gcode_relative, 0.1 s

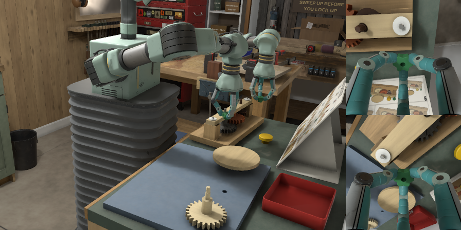R 459 -53 137, -1 0 -100, 99 12 -1, 22, tips 0 -19 145, 17 9 146, -16 10 146. L 528 243 129, -1 0 -100, -28 96 0, 22, tips 0 18 146, 17 -10 146, -17 -10 145. Base. Camera 732 -1208 565, -36 86 -35, 92 40 4

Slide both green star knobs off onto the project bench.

T1 G91 G1 X13.4 Y-0.6 Z-13.8 A-0.4 B0.0 C-9.3 S7.0
T2 G91 G1 X16.0 Y-3.1 Z-16.5 A-0.4 B-0.1 C-10.1 S7.1
